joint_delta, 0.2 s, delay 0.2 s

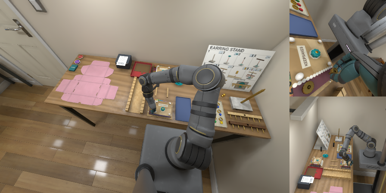R joints 11 53 56 107 -30 81 -144, 293 168 57, 0 0 -100, -90 -44 0, 14, tips 12 24 104, 18 51 105, 4 50 105. Torso joints 554. Base. Head 9 60. Camera 6 170 709, 50 8 -86, 16 -99 0

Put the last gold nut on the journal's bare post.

R501507498495497503489486t501510498i499494498m500497499 B500500500
